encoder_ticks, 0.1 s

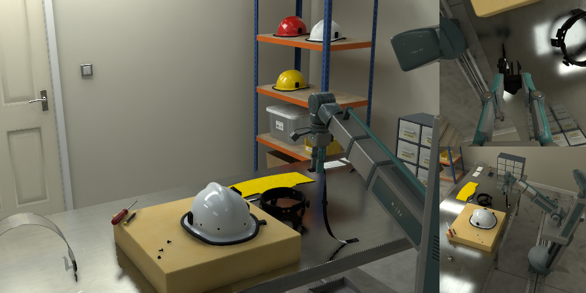R joints 6 113 104 104 0 -110 -84, 673 -66 303, 6 -1 -100, 98 -21 6, 26. Torso joints 675. Camera -733 1083 937, 84 -46 -30, -48 -87 -2
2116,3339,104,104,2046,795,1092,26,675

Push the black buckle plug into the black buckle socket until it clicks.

2097,3284,104,104,2049,817,1141,0,675
